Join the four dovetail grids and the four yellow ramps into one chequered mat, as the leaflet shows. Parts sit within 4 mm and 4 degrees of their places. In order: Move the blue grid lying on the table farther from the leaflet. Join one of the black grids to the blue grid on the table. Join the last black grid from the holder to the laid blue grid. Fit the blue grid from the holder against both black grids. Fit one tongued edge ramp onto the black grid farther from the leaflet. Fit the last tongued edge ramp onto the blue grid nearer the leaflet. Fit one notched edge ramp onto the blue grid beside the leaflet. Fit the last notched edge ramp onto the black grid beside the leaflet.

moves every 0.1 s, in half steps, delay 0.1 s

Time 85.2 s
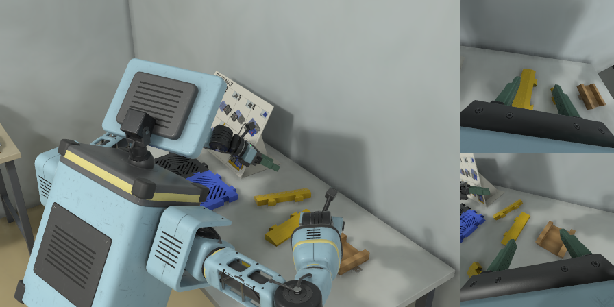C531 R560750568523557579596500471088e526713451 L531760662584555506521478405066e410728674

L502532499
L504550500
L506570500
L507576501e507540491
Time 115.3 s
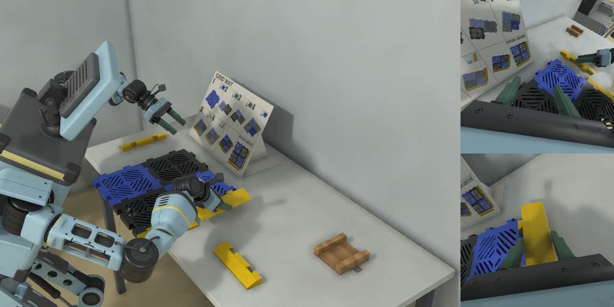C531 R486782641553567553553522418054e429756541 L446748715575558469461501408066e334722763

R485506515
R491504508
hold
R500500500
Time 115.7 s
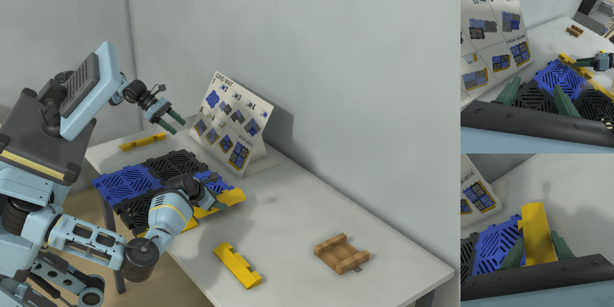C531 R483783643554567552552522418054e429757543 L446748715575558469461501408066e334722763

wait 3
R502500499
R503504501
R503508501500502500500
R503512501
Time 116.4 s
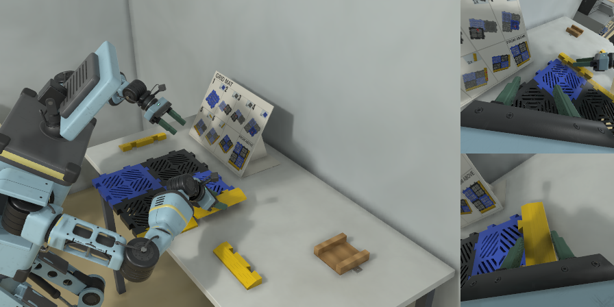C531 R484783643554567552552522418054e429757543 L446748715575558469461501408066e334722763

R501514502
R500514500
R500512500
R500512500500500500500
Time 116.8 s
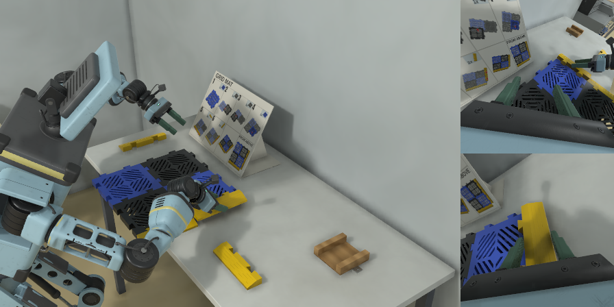C531 R484786643554566552551522417054e428758543 L446748715575558469461501408066e334722763

hold
hold
hold
hold
hold
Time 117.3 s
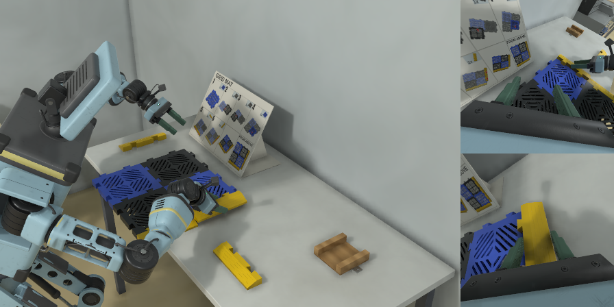C531 R484787643554566552552522417053e428759543 L446748715575558469461501408066e334722763

R500500500499500498500
hold
R498504501495500498500e503492503
R499506503492500497500e505492507
R499506503494500496500
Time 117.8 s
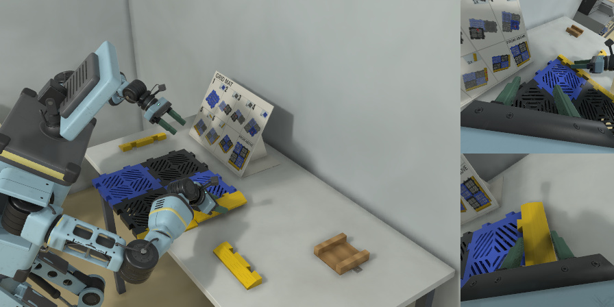C531 R484788643555567550552520417053e428759544 L446748715575558469461501408066e334721763

R498504501497500497500
hold
hold
hold
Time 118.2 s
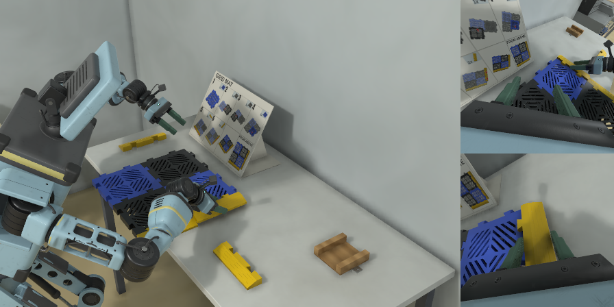C531 R484789644556567548552516416053e428758544 L446748715575558469461501408066e334722763

R500500500500500500513
hold
hold
hold
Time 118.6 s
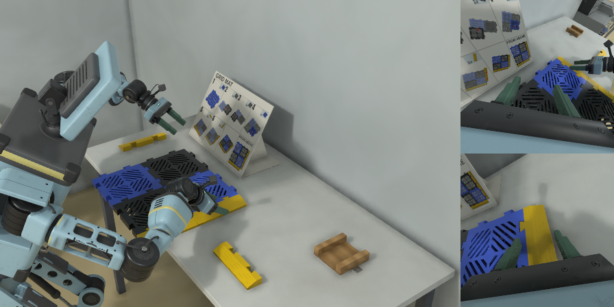C531 R484789644556567548552516416066e428758544 L446748715575558469461501408066e334722763

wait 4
R497498499
R494494496
R487484490
R482476484
R479474481
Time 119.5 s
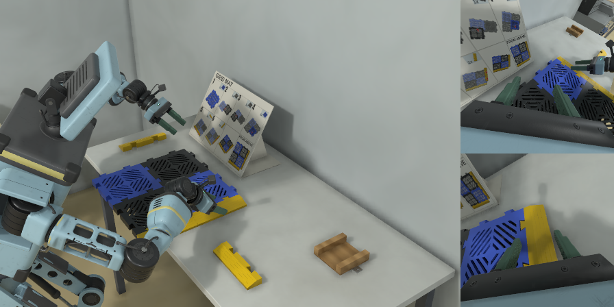C531 R482786642556567548552516416066e428758542 L446748715575558469461501408066e334722763

R479476481
R484482487
R492490492
hold
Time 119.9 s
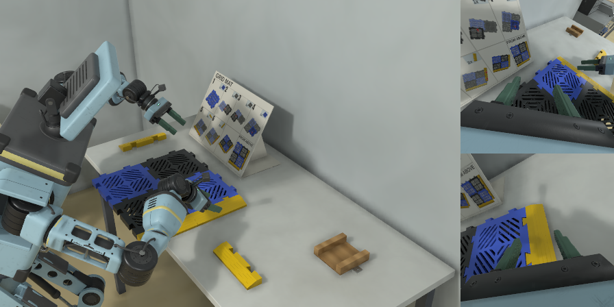C531 R478782639556567548552516416066e428757539 L446748715575558469461501408066e334722763

hold
hold
Re507482495
R498500501e513462490
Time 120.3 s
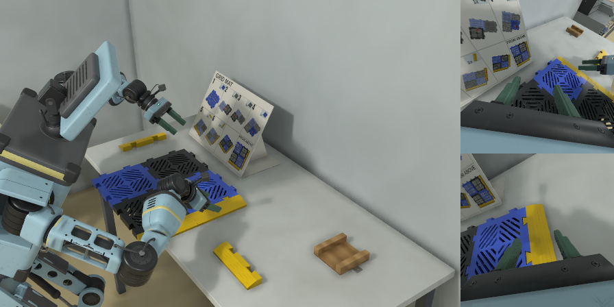C531 R478782639556567548552517416066e428757538 L446748715575558469461501408066e334722763

Re516452491
R498500501500498500500e516452496
Re514452496
hold
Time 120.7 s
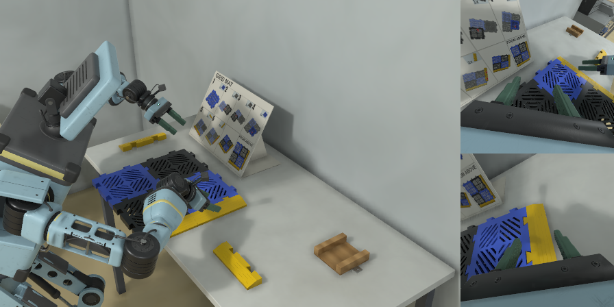C531 R478781639556567549553516417066e431748537 L446748715575558469461501408066e334721763

R500500500e504484500
hold
hold
hold
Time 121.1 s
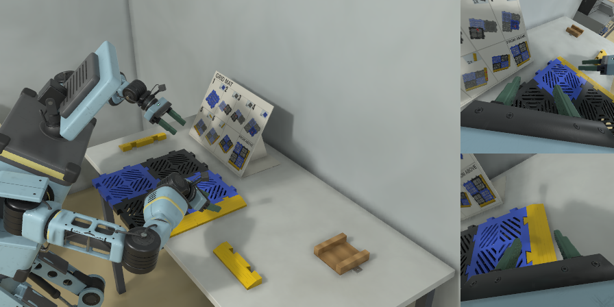C531 R478781639556567549553516417066e432743536 L446748715575558469461501408066e334721763

R502496499498502501500
R503490497
R506474493498506505500
R512458488497512508500
R520442481495518513500
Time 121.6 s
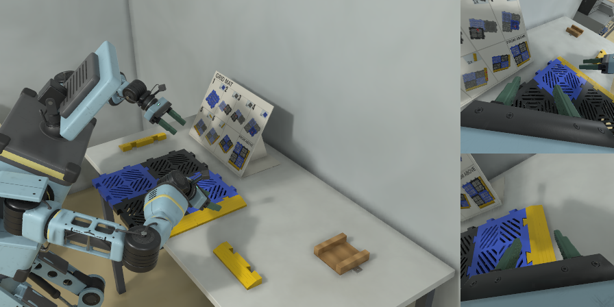C531 R478779638556568547551516415066e433741537 L446748715575558469461501408066e334721763

R526436474494522516500
R529436470494526518500
R532442467495530519500e509446516
R531448465495530519500e507450517
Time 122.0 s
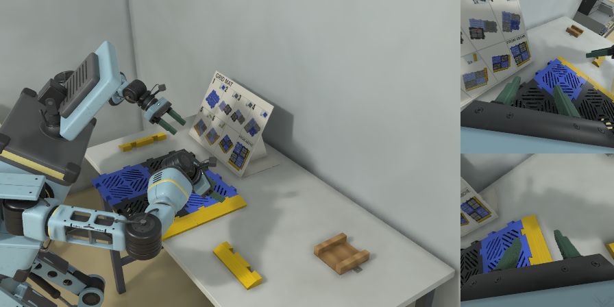C531 R484764632555577533532518407066e435729540 L446748715575558469461501408066e334722763

R530456463497532519500
R527464460499534518500
R524472459499534513500
R523478458500534511500
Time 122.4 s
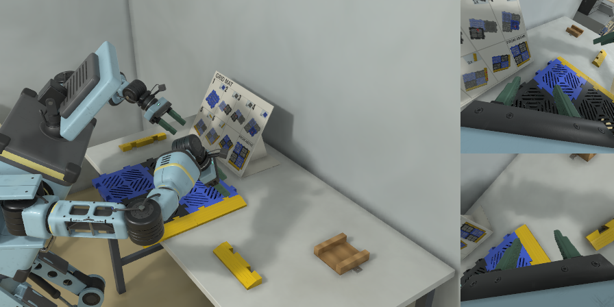C531 R490756625550584521509519402066e436723543 L446748715575558469461501408066e334722763

R521484456501536508500
R518492455502536506500
R513498453501536502500
R509506450501538497500
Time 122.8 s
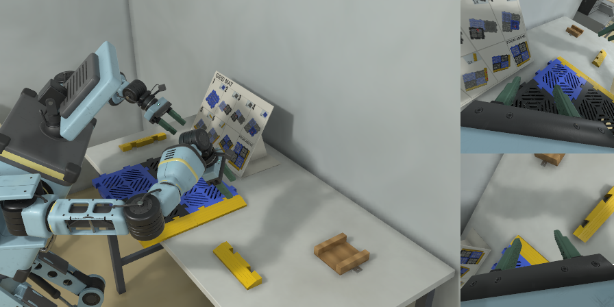C531 R494752616549587508482519404066e436721543 L446748715575558469461501408066e334722763

R508512451500538496500
R503518451498536494500
R500522450496536491500
R496528450495534489500
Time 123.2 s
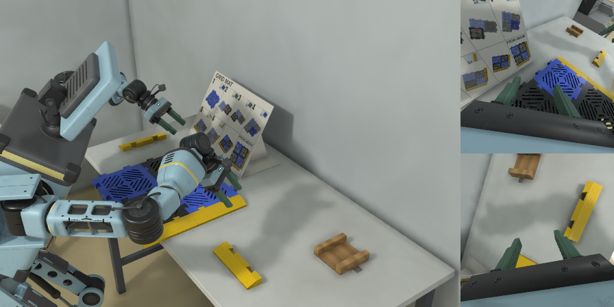C531 R496754605552585494457520412066e435721540 L446748715575558469461501408066e334722763

R493534448493534490500
R493538448491534489500
R492542449490534487500
R490550450488534488500e498514494
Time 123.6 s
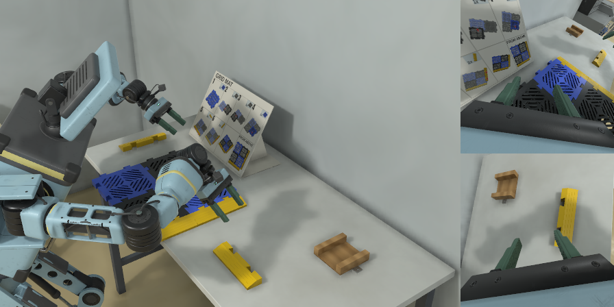C531 R495761594555580476437521425066e435725536 L446748715575558469461501408066e334722763

R488556451488532488500e499500498
R488560455489530489500e502492504
R488564457490528491500e502504510
R490558465491522493500e502516510
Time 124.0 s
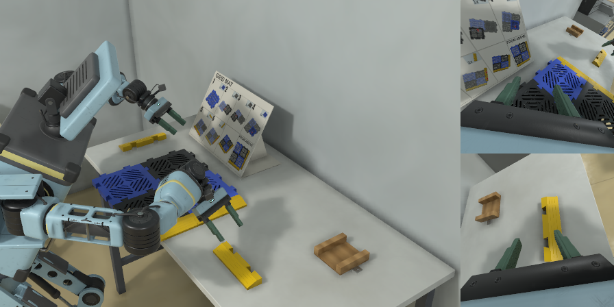C531 R492773583554572457423522440066e434726536 L446748715575558469461501408066e334722763

R492548475491516495500e501514508
R494532485495510498500e502504510
R498514494497506499500e501492508
hold
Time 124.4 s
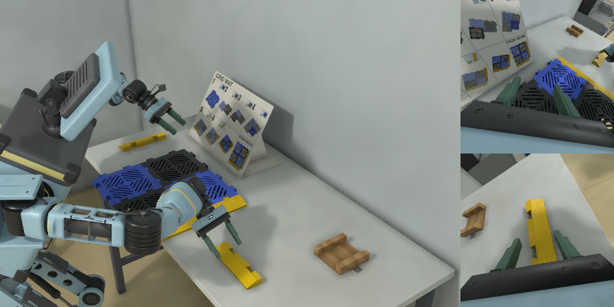C531 R491783577551567446417522449066e435728538 L446748715575558469461501408066e334722763

hold
R500500500
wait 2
R502502495
R509506490
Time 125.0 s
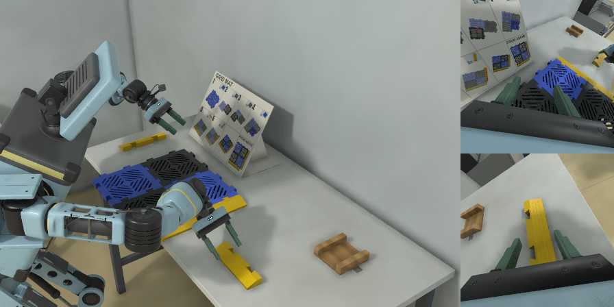C531 R491784577551566445416522450066e435728538 L446748715575558469461501408066e334721763

R514512481
R520516474
R520520474
R519522479
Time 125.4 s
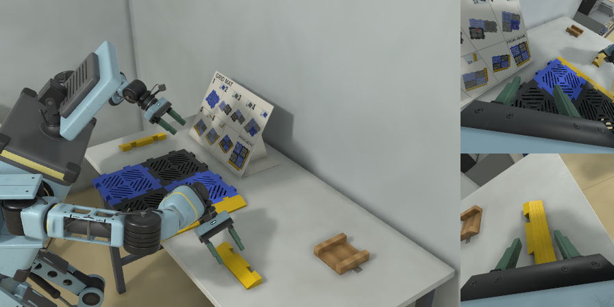C531 R493786573550566445416522450066e434729536 L446748715575558469461501408066e334721763

R513518486
R508512492
R503504497
hold
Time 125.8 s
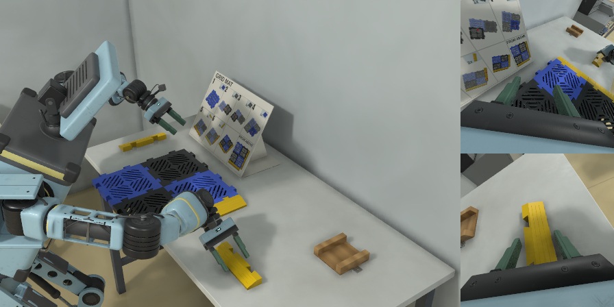C531 R496790570551566445416522450066e434731535 L446748715575558469461501408066e334721763

hold
hold
hold
R502502499500502500500
R502502499500502500494
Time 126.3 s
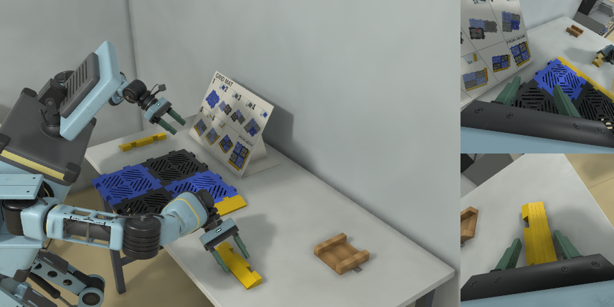C531 R497790570551566445416522450066e434731535 L446748715575558469461501408066e334721763

R500502500
hold
R500500500500500500494
hold
